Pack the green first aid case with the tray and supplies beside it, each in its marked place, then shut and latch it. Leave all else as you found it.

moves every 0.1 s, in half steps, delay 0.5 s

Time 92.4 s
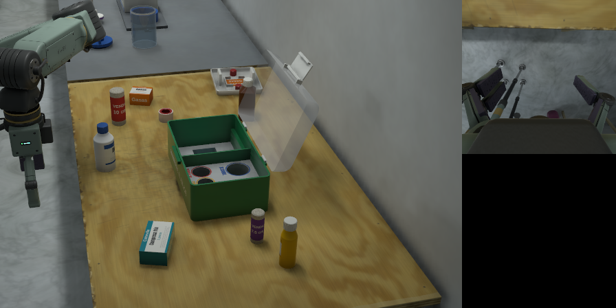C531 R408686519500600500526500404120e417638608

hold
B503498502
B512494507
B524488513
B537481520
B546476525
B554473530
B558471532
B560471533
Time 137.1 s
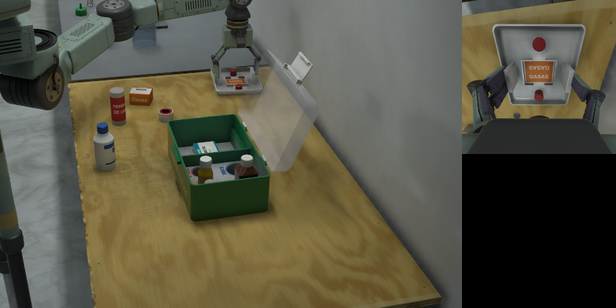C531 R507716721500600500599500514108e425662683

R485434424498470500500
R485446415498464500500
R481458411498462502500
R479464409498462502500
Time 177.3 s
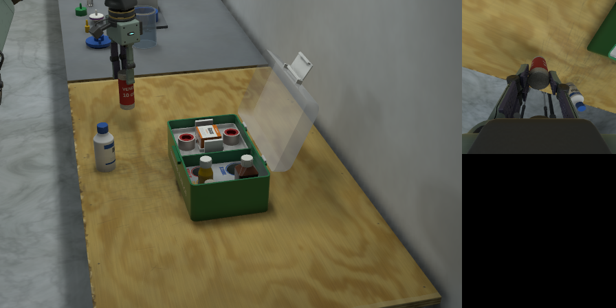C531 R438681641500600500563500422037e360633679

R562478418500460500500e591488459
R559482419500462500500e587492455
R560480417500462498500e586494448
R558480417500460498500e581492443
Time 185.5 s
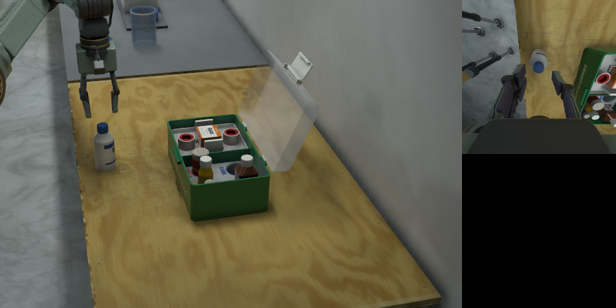C531 R427683598500600500597500525049e383637676

R502500500
hold
R502500500
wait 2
R500518500
R500536500
R498548502
R498548500500500500485
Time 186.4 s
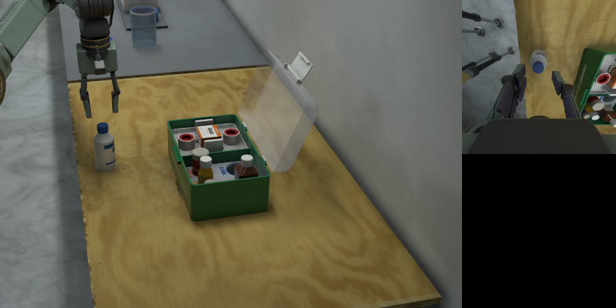C531 R428683598500600500597500525049e384637676

R500538500
R500526500
R500512500
R500504500
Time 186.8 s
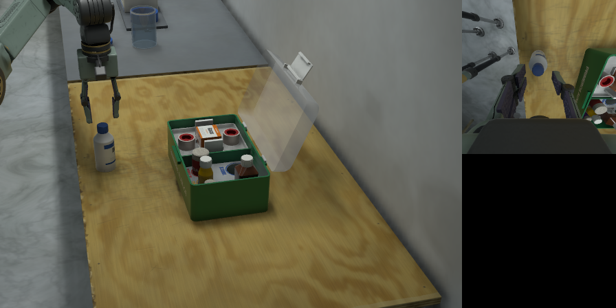C531 R428689598500600500597500525049e384640677

hold
R500500500500500500488
hold
hold
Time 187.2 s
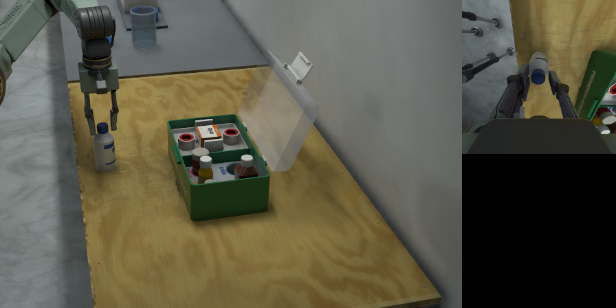C531 R428695599500600500597500525034e384642677

hold
hold
hold
R504476499500500500497
R511452496
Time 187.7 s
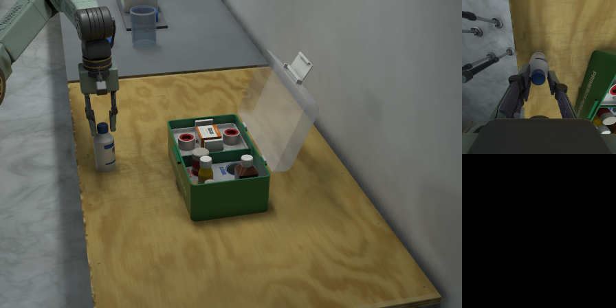C531 R428695598500600500597500525026e384642677

R534432490
R558426484
R579428480
R587436477
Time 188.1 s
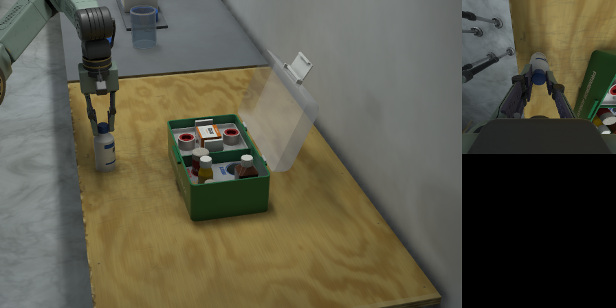C531 R428693598500600500597500525024e384641677

R589444477
R594446476
R593450478
R597452479
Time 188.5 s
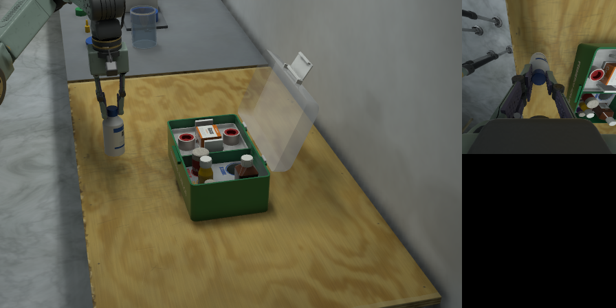C531 R439679596500600500597500525024e392634671

R597460479
R602466478
R606478476
R606490476
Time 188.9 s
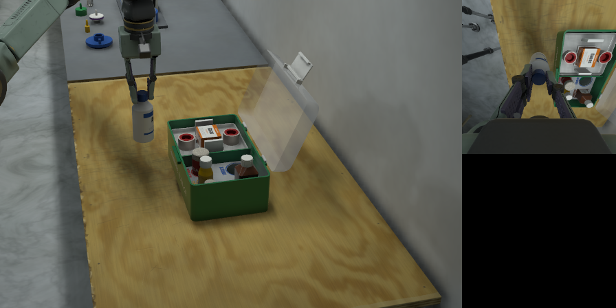C531 R457667591499600500597501525024e405628661

R606504476
R602520476
R596544477
R581564480
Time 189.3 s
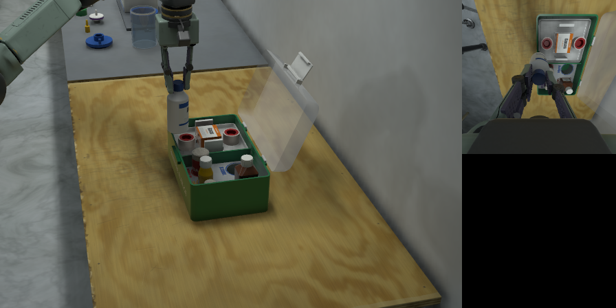C531 R478660586499600500597501525024e417626647

R557576488
R534576494
R514558499
R504538499
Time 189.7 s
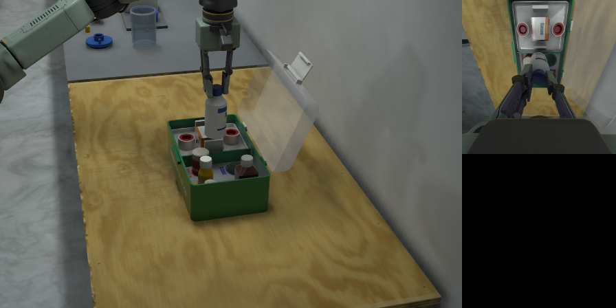C531 R499664581499600500597501525024e430630632

R500518500
hold
hold
hold
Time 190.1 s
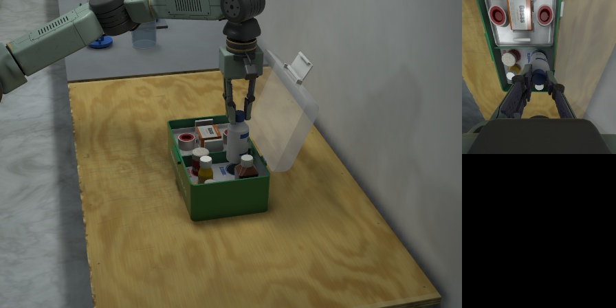C531 R507678579500600500597500525024e434637629

R500500500
hold
hold
hold
R498502500
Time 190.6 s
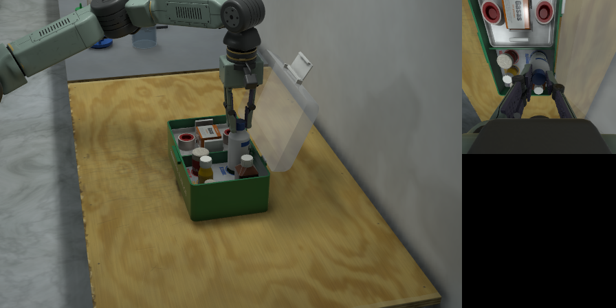C531 R507681579500600500597500525024e434638630

R498506500500500498500
R498510500
R498510500
R500510500
R500510500
R500512500
R500512500
R500510500
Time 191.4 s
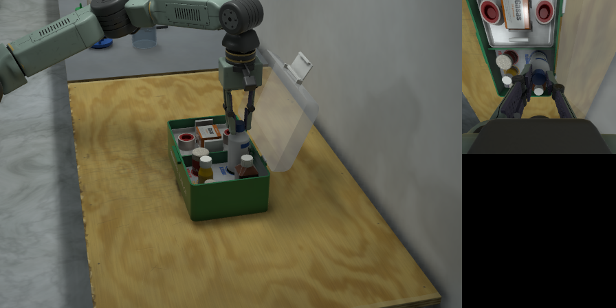C531 R507682579501600500597499525024e434639631

R498508500
R498510500
R500510500
R502510500
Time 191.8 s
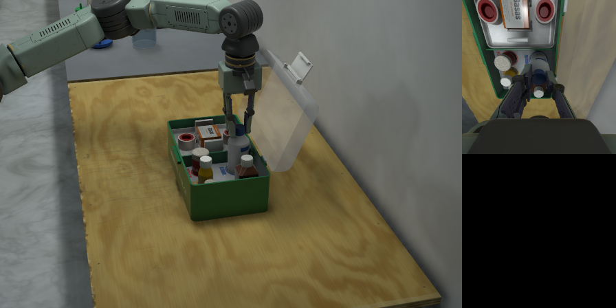C531 R507684579501600500597499525024e434640632

R500510500
R500510500
R500510500
R500510500
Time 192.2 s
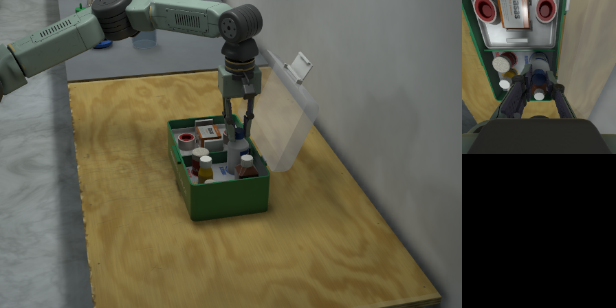C531 R506687579501600500597499525024e434641632

R498510500
R500510500
R500510500
R500510500
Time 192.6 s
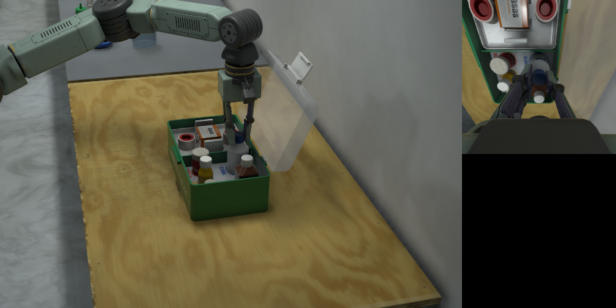C531 R507689579501600500597499525024e435642633

R500510500
R500510500
R500508500
hold
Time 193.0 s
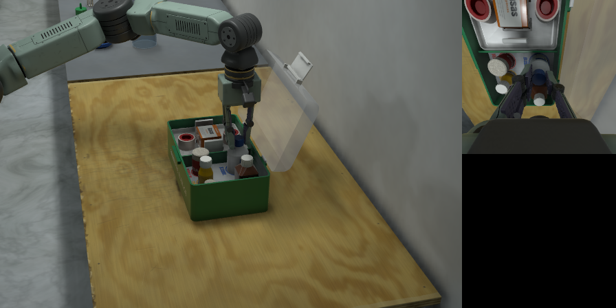C531 R507691579501600500597499525024e435643633

hold
R500500500500500500509
hold
hold
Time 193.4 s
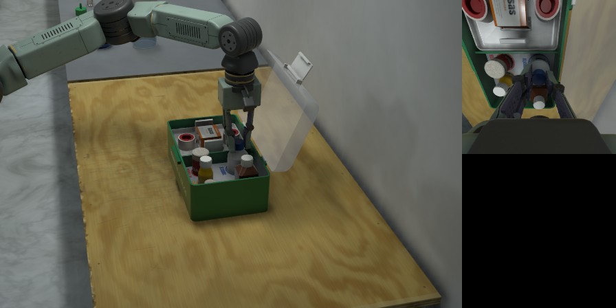C531 R507694579501600500597499525024e435644634

hold
hold
hold
R500476500
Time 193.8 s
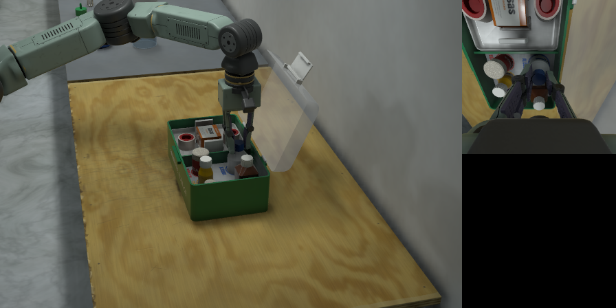C531 R507694579501600500597499525030e435644634

R500448502
R498420510500500498500
R498406522503500496524
R502400537503500494500
R504400547501500492500
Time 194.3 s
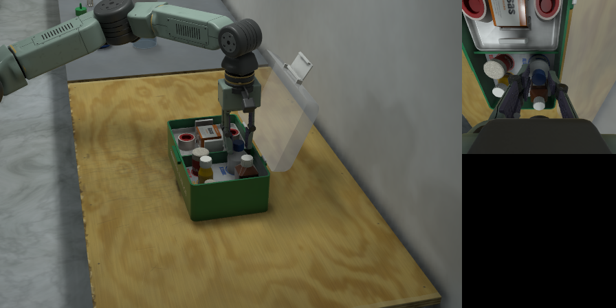C531 R507693579501600500597499525034e435643634

R508404558501498492500
R511408563503500492500
R523420565503500492500
R534430571504500491500
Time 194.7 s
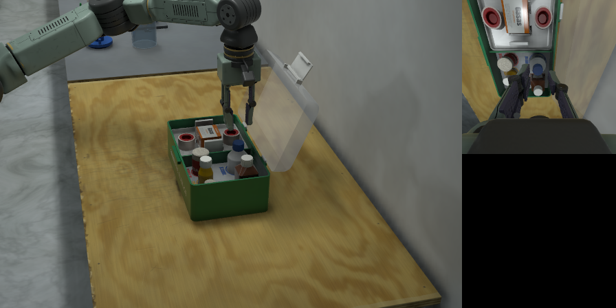C531 R506674583503600501597496525037e432635632

R551454576504500491500
R562484576503500492500
R567522569503500492500
R563550558503500492500
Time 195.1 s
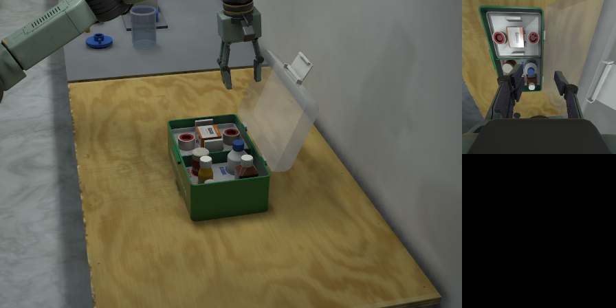C531 R509656596509600502596491525058e428627632

R548568537
R531572518
R517560505500500498500
R508540501
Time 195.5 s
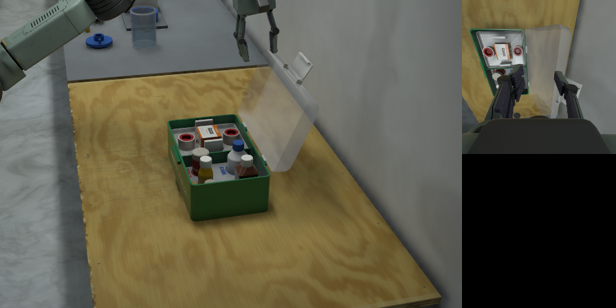C531 R520651611514599504596485525058e431627626

R502518500
hold
hold
hold
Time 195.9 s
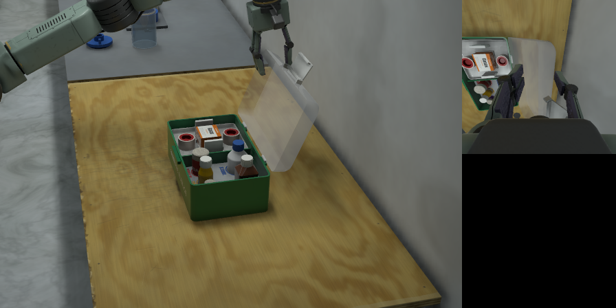C531 R528664616516599505595483525058e434634628

R487494496
R471486493500500498500
R457480490501500496500
R450480487501500494500
R442480485501500492500
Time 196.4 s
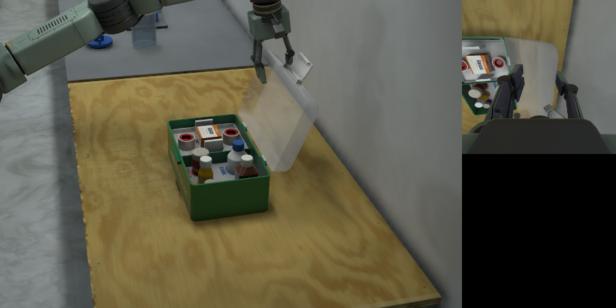C531 R528666616517598505595483525058e433635629

R434482482502500490500e450488562
R430486481502500490500e455502561
R431492479502500490503e454502555
R435496476501500492500e462504544
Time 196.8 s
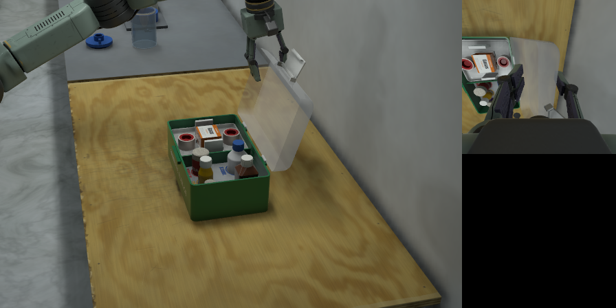C531 R522663615519598505595480525058e427632638

R441500467501500492519e478516533
R460504452501500492500e498518514
R480510442503500492527
R490518431503500494500
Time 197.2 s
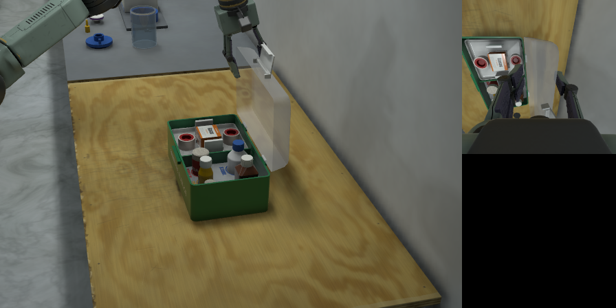C531 R508660611527596507593472524058e417630651

R488524431501500496516
R481518438499502496500
R469506446501502496500
R455490455501500496500
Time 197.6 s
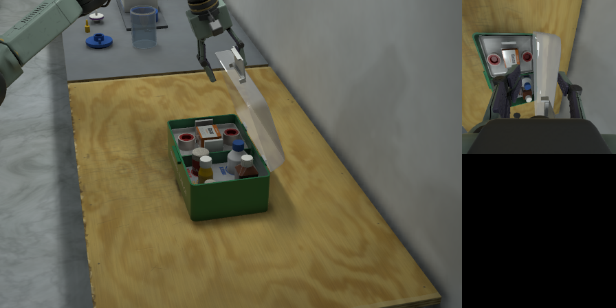C531 R498660603533594509591466524075e414632654

R446484462501500496500
R444494472501500494500e496506509
R452514483501500492500e505530517
R459540489502500490500e502534523
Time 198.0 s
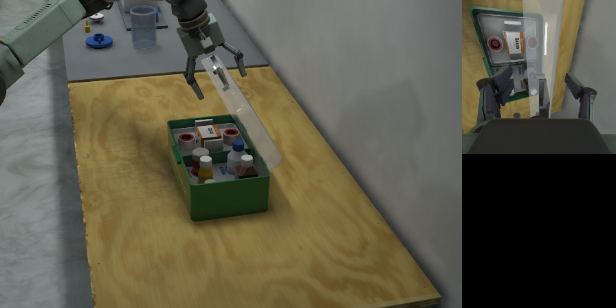C531 R494664590537593510590462523095e417631651

R461558491504500487500e494526523
R465562492505500485500
R469562492504500487500
R477552494502500486500
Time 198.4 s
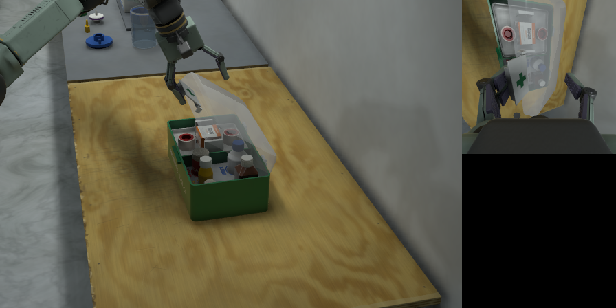C531 R484662583541591511588458523095e416631653

R481546495502500486500
R487536496502500490500
R492530499
R496522499
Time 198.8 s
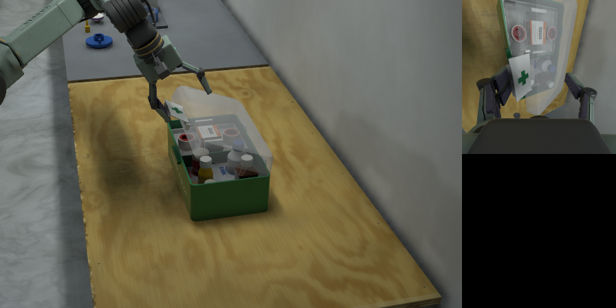C531 R476674581550586513583448521095e414636657

R496518499
R498514500
R498510500
R500508500
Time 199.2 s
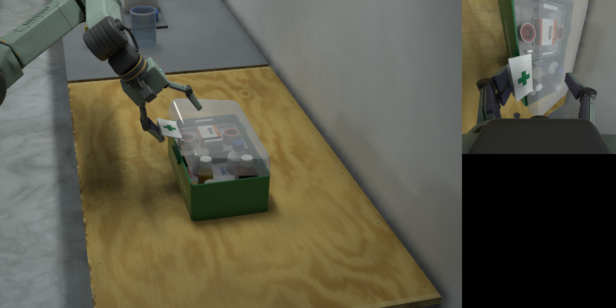C531 R472682580557581515578441521095e414637658

R500508500
R500506500
R500506500
R500506500
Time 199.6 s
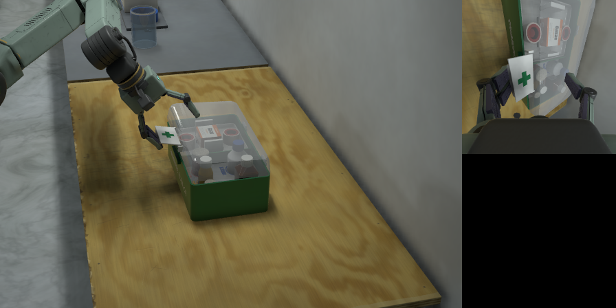C531 R472686580557581515578442521095e414638658

R498506500
R498506500
hold
R500504500
